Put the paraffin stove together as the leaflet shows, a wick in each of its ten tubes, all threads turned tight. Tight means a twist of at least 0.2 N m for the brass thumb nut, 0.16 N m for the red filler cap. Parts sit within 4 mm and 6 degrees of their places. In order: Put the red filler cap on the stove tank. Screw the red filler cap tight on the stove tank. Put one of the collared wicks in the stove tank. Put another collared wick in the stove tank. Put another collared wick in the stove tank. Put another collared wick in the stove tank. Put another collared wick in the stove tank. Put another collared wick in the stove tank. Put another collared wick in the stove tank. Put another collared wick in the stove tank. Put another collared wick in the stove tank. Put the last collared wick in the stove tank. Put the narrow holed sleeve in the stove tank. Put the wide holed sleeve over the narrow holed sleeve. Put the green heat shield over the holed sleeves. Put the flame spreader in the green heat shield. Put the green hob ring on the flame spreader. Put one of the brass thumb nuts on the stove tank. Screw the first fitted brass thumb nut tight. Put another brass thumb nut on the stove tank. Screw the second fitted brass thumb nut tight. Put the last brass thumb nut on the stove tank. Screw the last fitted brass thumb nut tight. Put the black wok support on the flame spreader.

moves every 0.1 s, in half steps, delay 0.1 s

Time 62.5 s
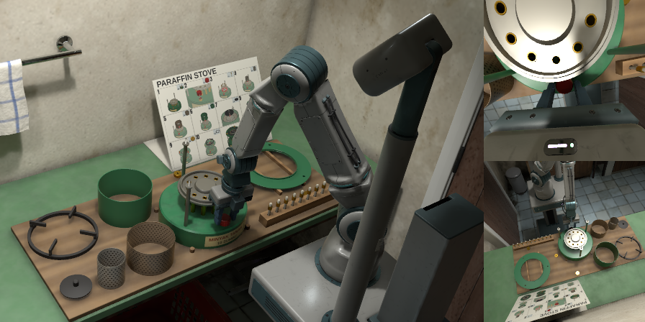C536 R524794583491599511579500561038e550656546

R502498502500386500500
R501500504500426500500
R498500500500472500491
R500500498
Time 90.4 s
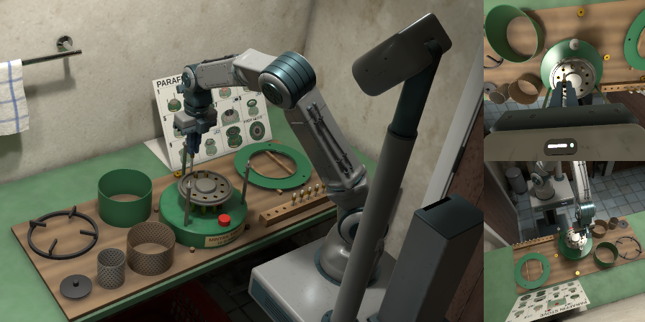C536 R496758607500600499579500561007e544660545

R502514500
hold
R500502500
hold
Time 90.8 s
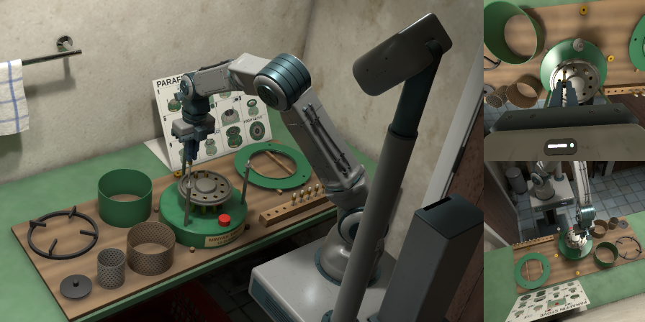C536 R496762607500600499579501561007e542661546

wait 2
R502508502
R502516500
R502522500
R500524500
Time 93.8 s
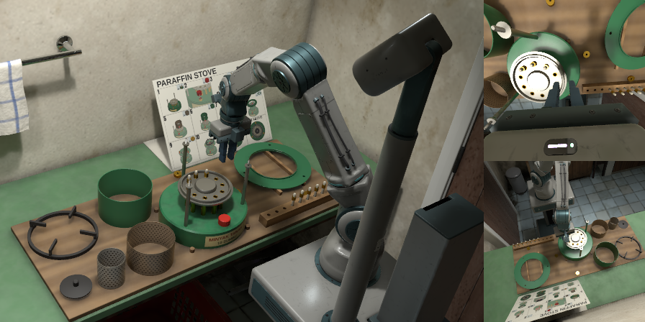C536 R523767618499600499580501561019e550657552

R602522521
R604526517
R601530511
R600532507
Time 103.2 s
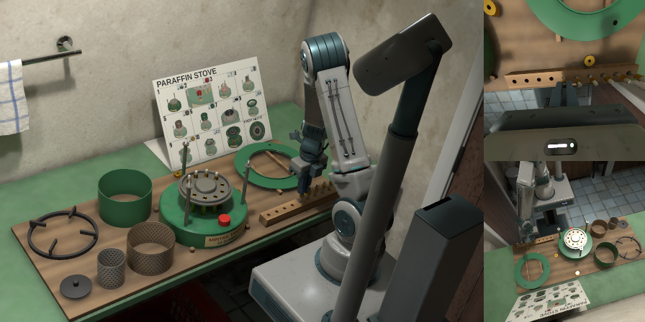C536 R582796627500600500579500561007e569662584

R500458500500500500497
R492430499e496468444
R482412499e495462428
R459410498
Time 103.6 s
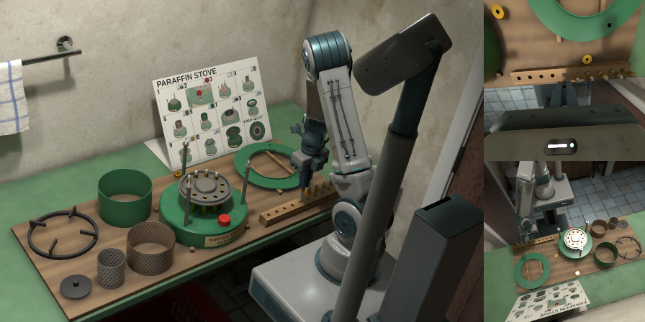C536 R581788627500600500580500561007e569658578

R436422493
R416436492
R405446490
R401452487
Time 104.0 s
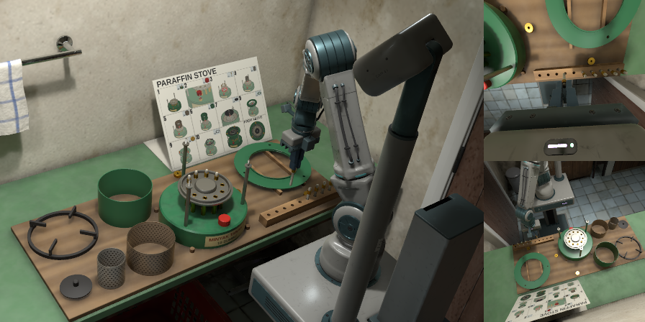C536 R569772626500600500579500561007e567652563

R400458483
R400464479
R399466477
R399468473e475502469
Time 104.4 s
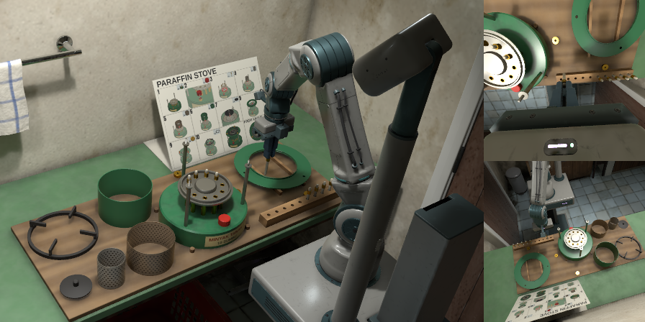C536 R549763622500600500579500561007e564650555

R398472469e473506470
R399476463e473508472
R401478460e476508473
R402480456e474508476
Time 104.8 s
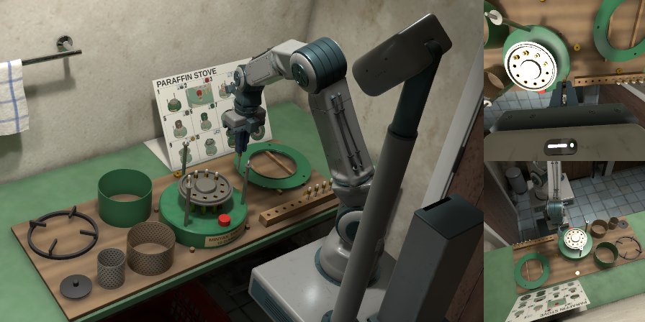C536 R527757616501600500579500561007e559651549

R402486452e470510476
R403494450e466514475
R405502448e462520475
R425518457
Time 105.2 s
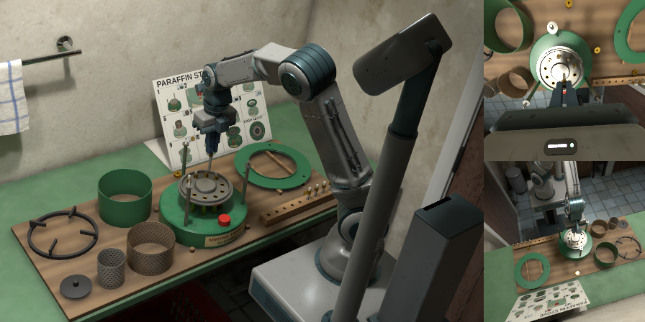C536 R507753606500600500579500561007e553654544

R455540472
R484544490
R496530499
R500514500500500502500
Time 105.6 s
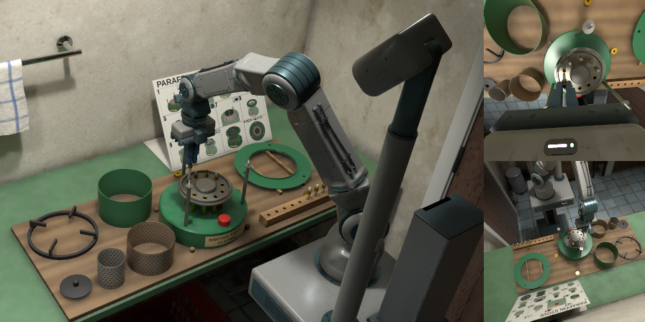C536 R496760599501600499579500561007e546658542

hold
hold
hold
hold
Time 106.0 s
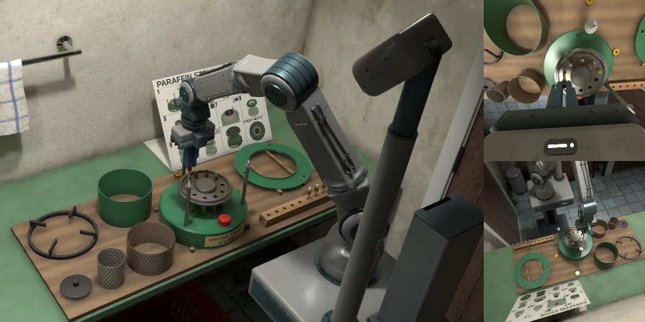C536 R496762599500600500579500561007e545658542

hold
R500508500
R502516500500500498500
R502522500
R500524502
R500532500
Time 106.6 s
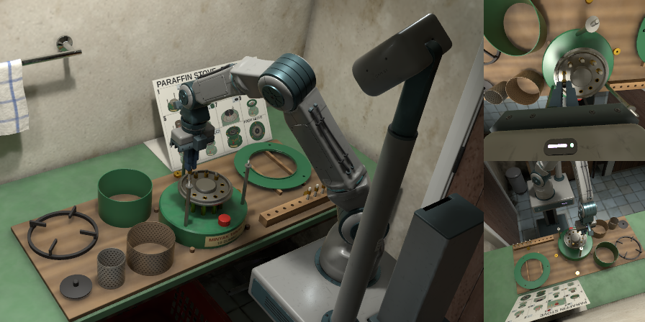C536 R496765599501600499579500561007e544659542

R500540500
R500544500
R500544500
R502536500
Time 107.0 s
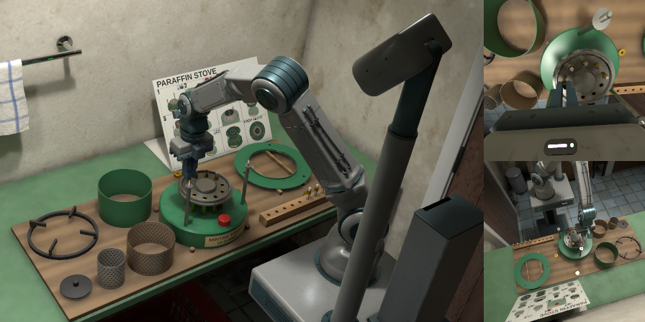C536 R496772599501600499579500561007e540662544

R500524500
R500510500
hold
hold
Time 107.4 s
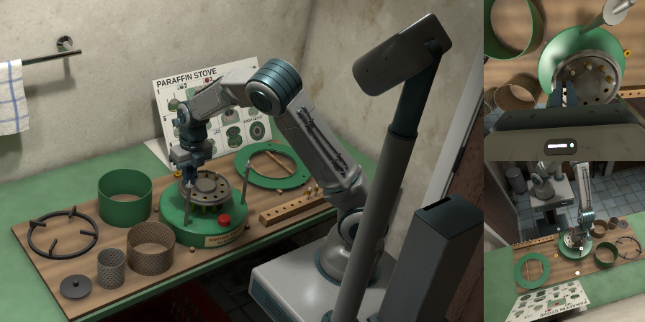C536 R496778599501600499579500561007e538664545

R500500500500500500512
hold
hold
hold
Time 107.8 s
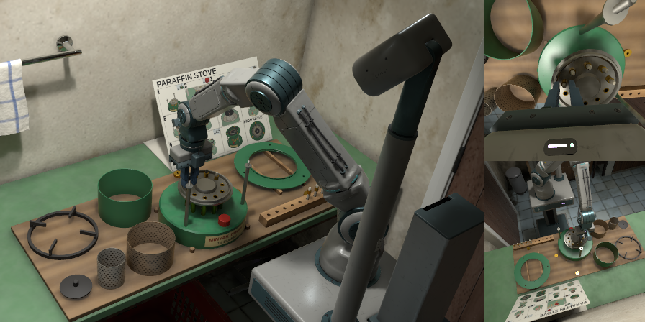C536 R496778599501600499579500561019e538664545

R502488502
R505464503e512488488
R522450515
R551450531
R578466547
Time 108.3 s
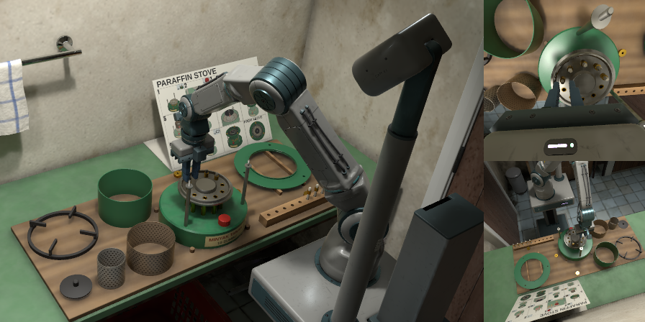C536 R498772600501600499579500561019e541662544

R591484553
R593498551
R594506549
R598512546e525492531
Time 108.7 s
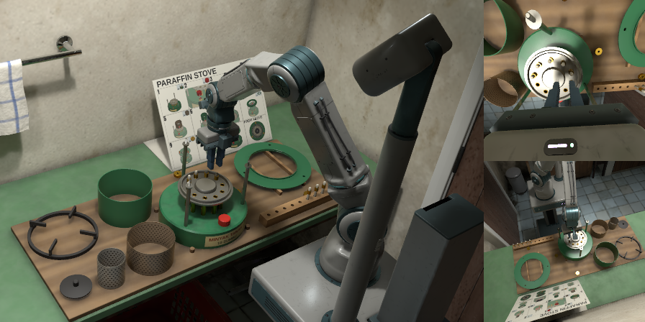C536 R515768611500600499579500561019e550657549

R598516544e521494531
R597520540e521496535
R599522538e524498537
R600524534
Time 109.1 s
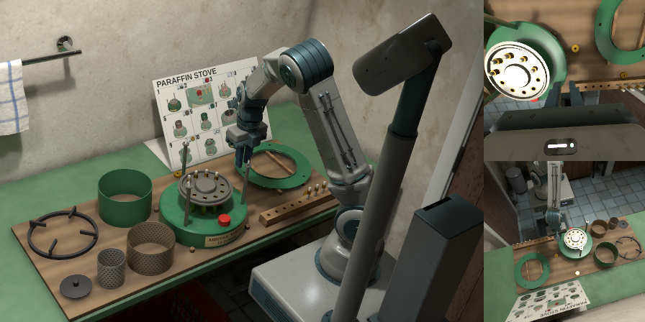C536 R535771620500600499579500561019e555655556

R599526530
R599530526
R601532523500500500500
R600534519
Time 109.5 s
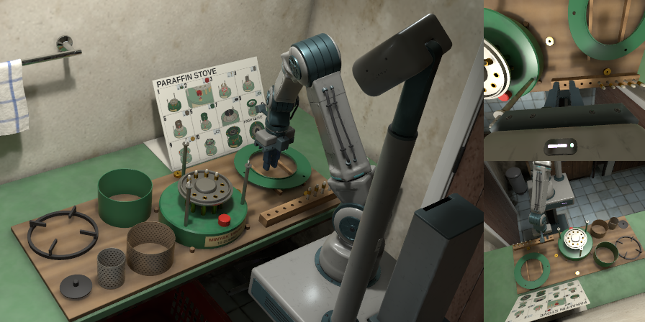C536 R556776626500600499579500561019e561655565

R600536517
R595542516e524516555
R591548513
R572552509
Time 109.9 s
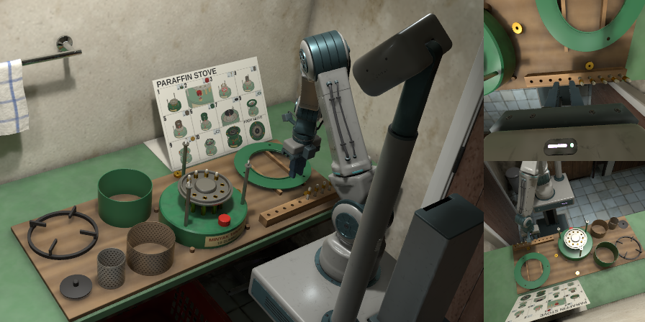C536 R577784630500600499579501561019e567657576

R545550505
R521542503500500500500
R506526499
R500512500
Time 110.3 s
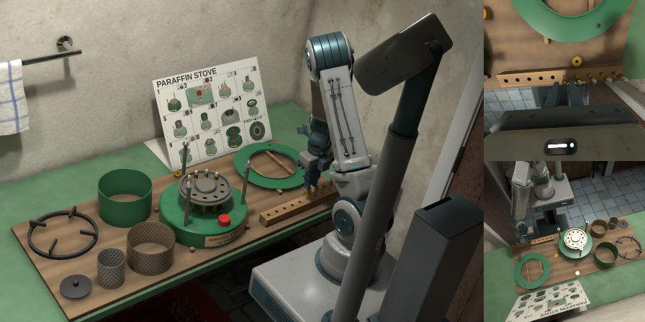C536 R587794632500600499579501561019e571662587

R498506500
hold
hold
hold
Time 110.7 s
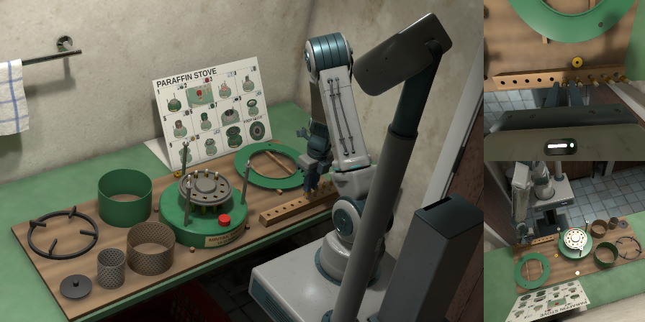C536 R587796632500600499579501561019e572663588

hold
R500500500500500500489
hold
hold
hold
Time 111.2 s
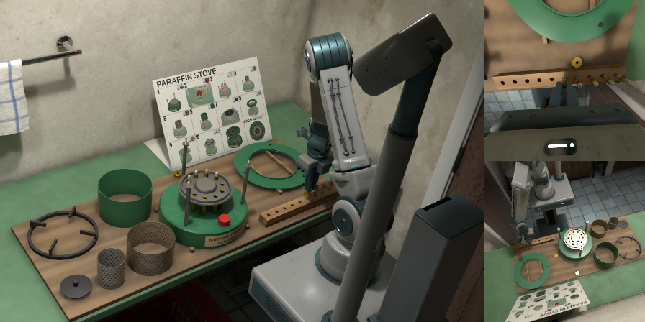C536 R587796632500600499579501561007e572663588

R500486500500500500497
R500460500
R496432499
R486412498
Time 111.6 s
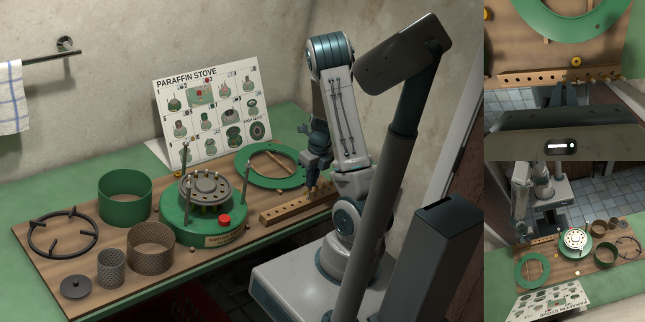C536 R587791632500600499579501561007e572661585

R469404499
R449408498
R433418496e490474433
R422428493e489480439
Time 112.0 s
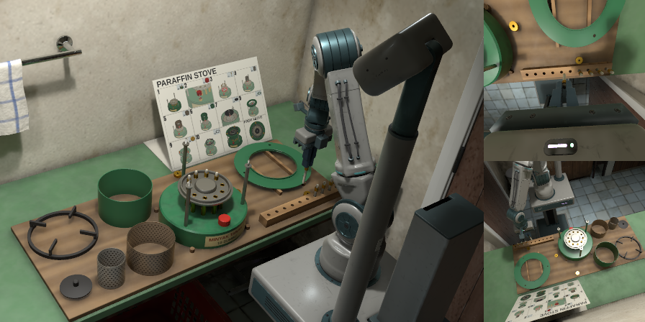C536 R580772631500600500579500561007e572653571

R413438489e490484447
R409446483
R406452480
R403458474
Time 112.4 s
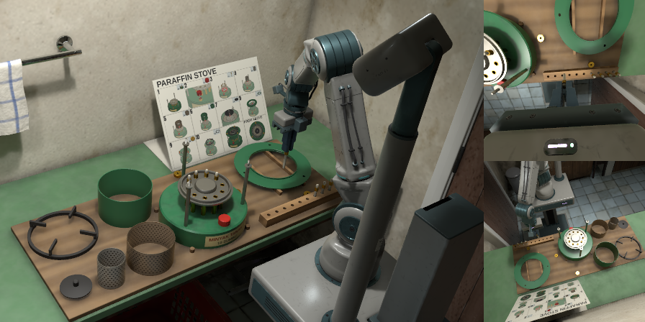C536 R562759629500600500579500561007e570649559

R404464468
R403470462
R404478456
R405486449
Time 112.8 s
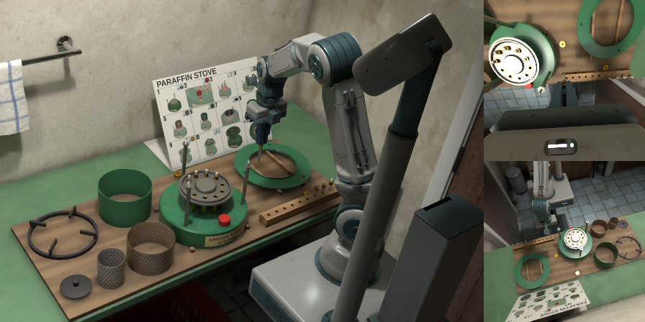C536 R542752621500600499579500561007e568648552

R411502445
R415520444500500502500e466510477
R433538456
R459550472
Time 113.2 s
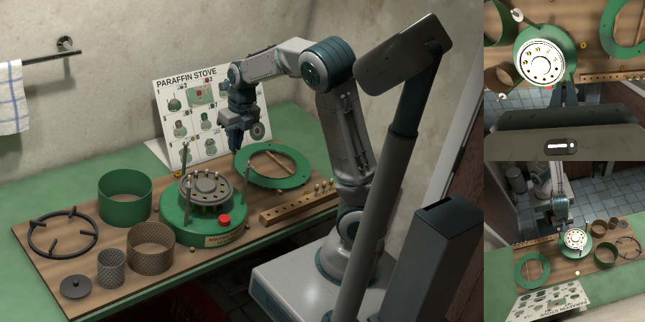C536 R523753610500600500579500561007e564649547

R486548490
R498530498
R500514500
hold
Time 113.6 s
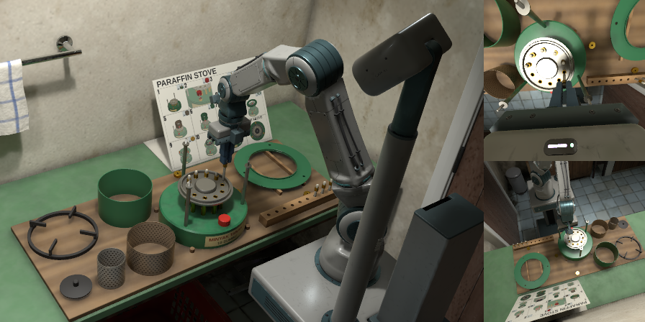C536 R520761608500600499579500561007e558652547

R500502500
hold
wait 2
R500508500
R500516502
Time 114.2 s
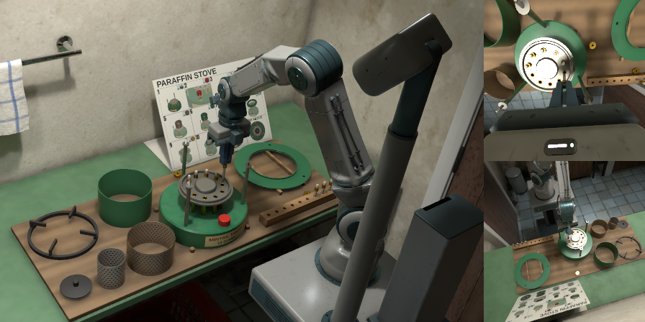C536 R520762608500600499579501561007e557652547

R500522502
R500524500
R500530500
R500538500
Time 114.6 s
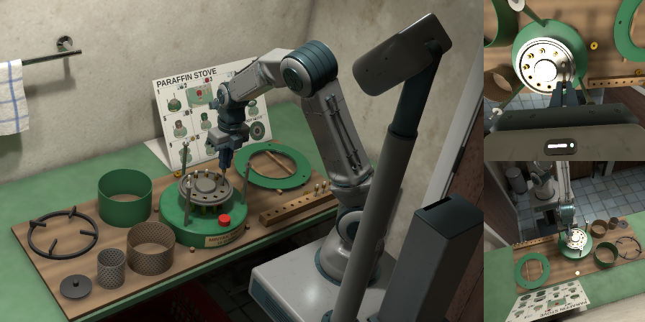C536 R520767608500600499579501561007e555653549

R500544500
R500544500
R502536500
R500524500
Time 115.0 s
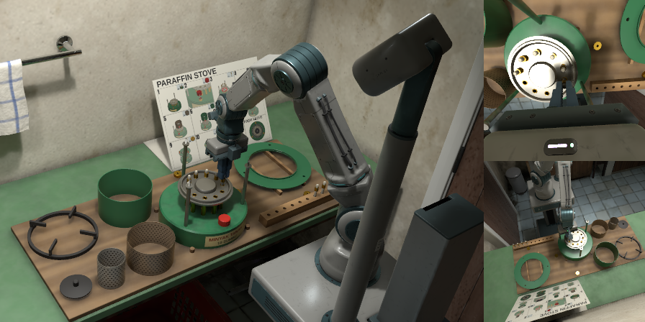C536 R520776608500600499579501561007e551656552

R500512500
hold
hold
R502500500500500500512
hold
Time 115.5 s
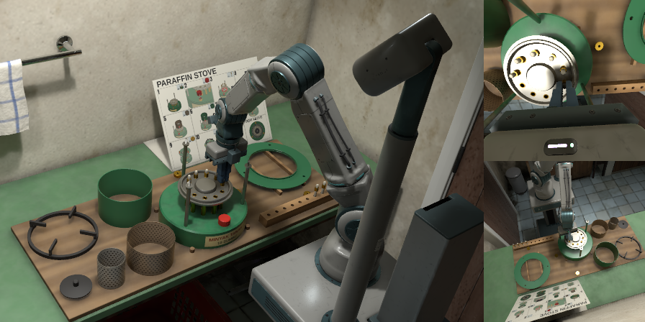C536 R520778608500600499579501561007e549658553

hold
hold
R500496500
R500472502
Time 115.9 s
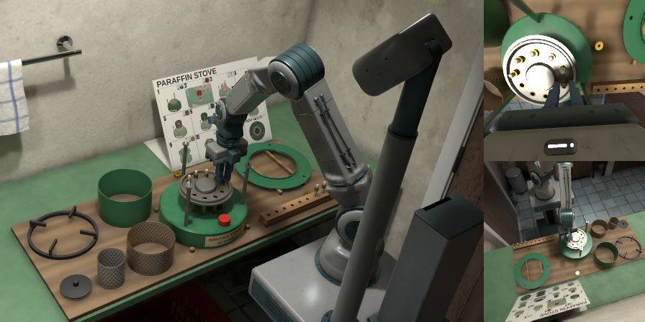C536 R520778608500600499579501561019e549658553

R507446507
R538448527e532480495
R572468550
R592492563
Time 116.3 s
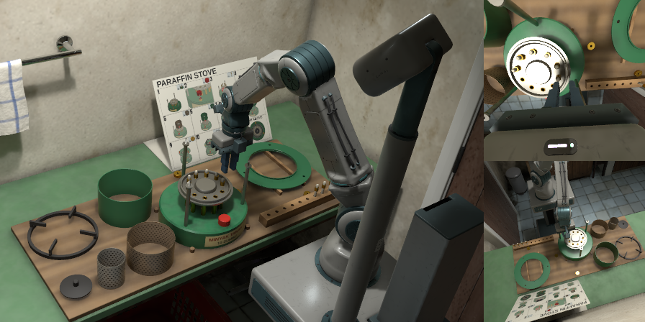C536 R525769611500600500579501561019e554654551

R600504562
R603514555
R603518553
R604524547500500498500
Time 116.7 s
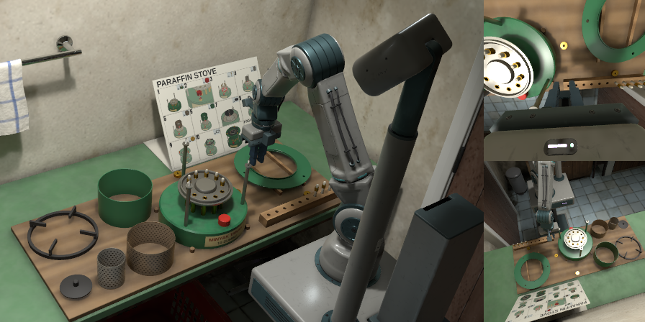C536 R546770624499600499579501561019e560653559

R607528541e517510546
R608530534e519512548
R608532530e526512551
R609538524e532514554
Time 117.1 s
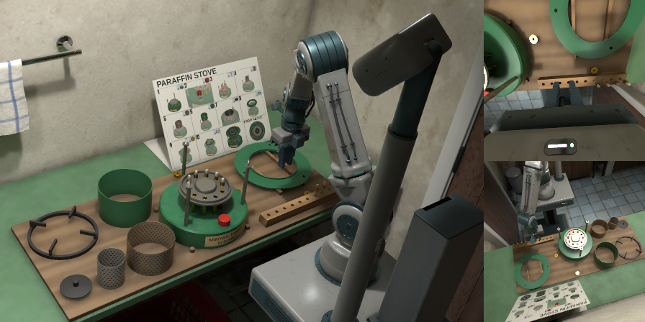C536 R568776632500600499579501561019e565655569

R606542518e535516555
R599548513e535522559
R584556510
R553560504
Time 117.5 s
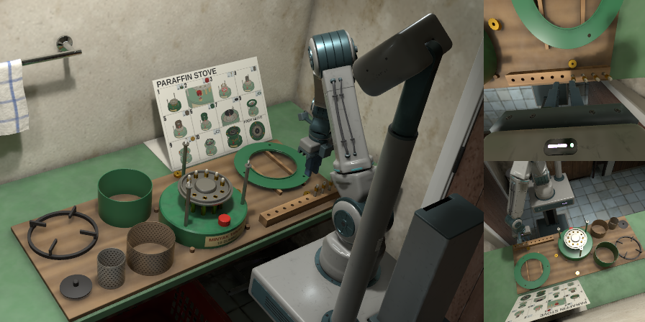C536 R589786636500600499579501561019e572659581

R520554501
R502536500
R498520500
R500508500
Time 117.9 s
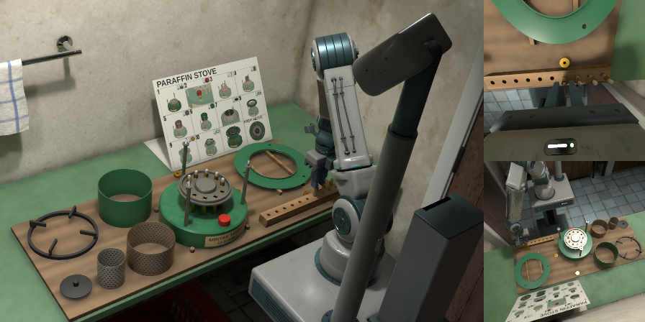C536 R594795636500600499579501561019e575664590

hold
hold
R500500500
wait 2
R500500500500500500489
hold
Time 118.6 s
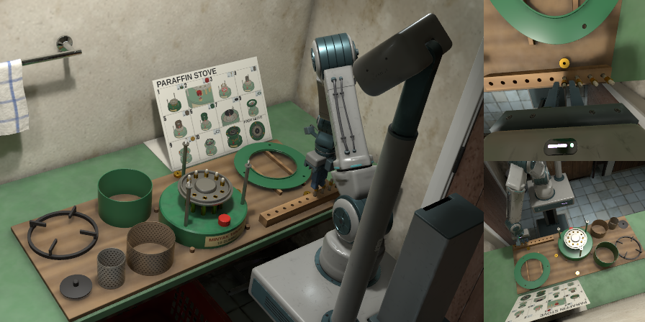C536 R594796637500600500579500561019e576665591

hold
hold
R500484500500500500497
R500458500
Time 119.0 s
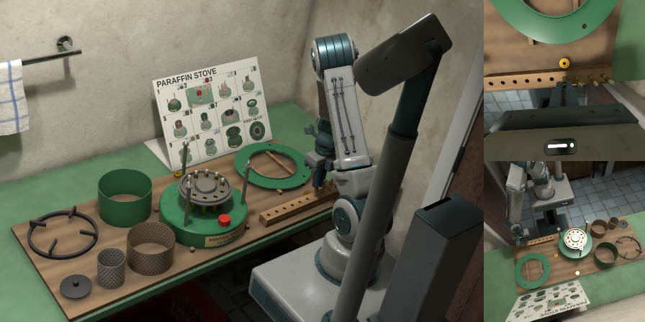C536 R594796636500600499579501561007e576665591

R496428499
R488406498
R467402495
R444412488
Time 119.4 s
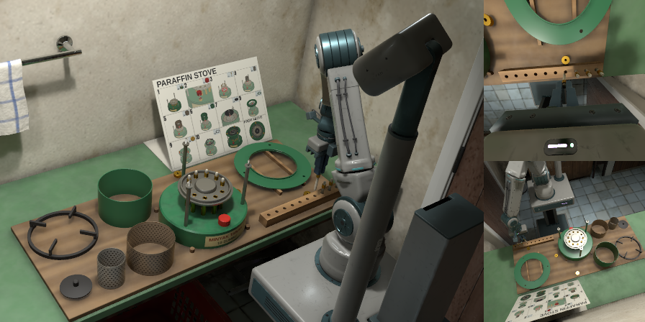C536 R592780636500600500579500561007e576658582

R422426481e483470428
R410438477e482476434
R403448474e485482442
R401456470
